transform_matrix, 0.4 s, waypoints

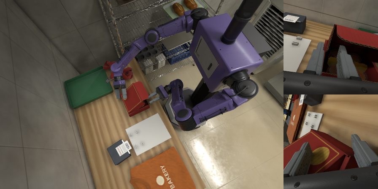R 662 -49 80, 14 87 -47, 60 -45 -67, 78. L 471 53 135, 98 18 -10, 19 -98 5, 28. Base. Camera 555 399 1083, -4 -39 -92, -96 27 -7
right matrix: 0.791 0.596 0.135 0.662 0.188 -0.448 0.874 -0.049 0.582 -0.666 -0.467 0.080; gripper: 0.078
left matrix: 0.086 0.189 0.978 0.471 0.063 -0.981 0.184 0.053 0.994 0.046 -0.096 0.135; gripper: 0.028
base: 0.000 0.000 0.000

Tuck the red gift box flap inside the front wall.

right matrix: 0.791 0.597 0.134 0.661 0.191 -0.449 0.873 -0.049 0.582 -0.665 -0.469 0.080
left matrix: 0.464 0.119 0.878 0.448 0.110 -0.991 0.077 -0.021 0.879 0.061 -0.473 0.187; gripper: 0.004
